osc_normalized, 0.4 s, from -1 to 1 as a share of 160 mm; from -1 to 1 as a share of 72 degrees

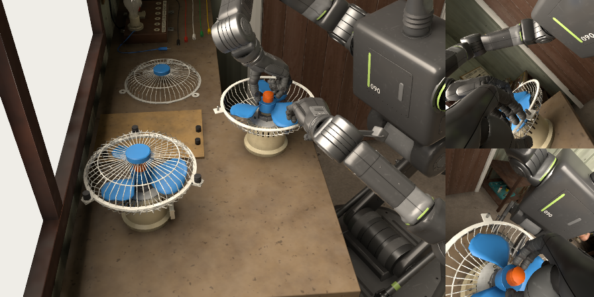R 389 -124 980, 0 0 -100, -100 10 0, 36, tips 15 21 125, 24 72 125, 6 72 125, -10 40 66, -21 39 59. L 374 20 965, -9 -50 -86, 35 79 -50, 25, tips 15 -27 125, 21 -67 125, 5 -66 126, -12 -68 121, -27 -69 109. Base. Camera 997 760 1698, -37 -67 -64, -87 48 -1

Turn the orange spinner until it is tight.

[-0.004, 0.000, -0.001, 0.000, 0.000, -0.003, 0.42, -0.001, 0.043, 0.005, 0.000, -0.038, 0.000, 0.000, -0.035, 0.000, 0.000, 0.000, 0.000, 0.000, 0.000, 0.000, 0.002, 0.000, -0.001, 0.000, 0.000, 0.000, 0.48, 0.000, 0.000, 0.000, 0.000, 0.000, 0.000, 0.000, 0.000, 0.000, 0.000, 0.000, 0.000, 0.000, 0.000, 0.000, 0.000, 0.000, 0.000]
